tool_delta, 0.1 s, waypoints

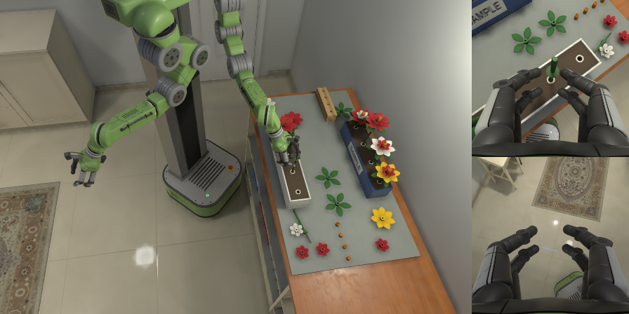R -581 1100 594, -57 78 -25, -41 0 91, 40, tips 18 -28 146, 18 28 147, -18 28 147, -18 -28 147. L 260 1148 713, 50 82 -28, -49 -1 -87, 28, tips 19 22 147, 18 -22 147, -18 -21 146, -18 21 146. Base. Camera 1314, 2 85 53, 100 -2 0

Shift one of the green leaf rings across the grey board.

R500500500501500500501i500500500m500500500r500500500 L490500490500499499501t500500500i500501500m500501500r500500500 B500500500
